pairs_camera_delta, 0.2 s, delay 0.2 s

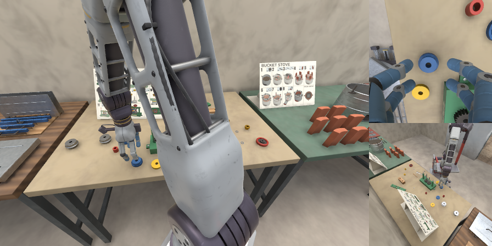R -215 116 606, 1 80 61, -15 -60 79, 52, tips 19 -34 146, 18 34 147, -18 34 146, -18 -34 147. Head -55 37. Camera 530, 0 -80 -60

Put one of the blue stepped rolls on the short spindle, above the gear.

position x=-2 y=+9 z=+5 rotation rx=+0.0 ry=-0.2 rz=+0.3 grip=+1 thumb thumb_x=+0 thumb_y=+0 thumb_z=+0 index index_x=+0 index_y=+0 index_z=+0 middle middle_x=+0 middle_y=-1 middle_z=+0 ring ring_x=+0 ring_y=+0 ring_z=+0 | head pan=+0.1 tilt=+0.0
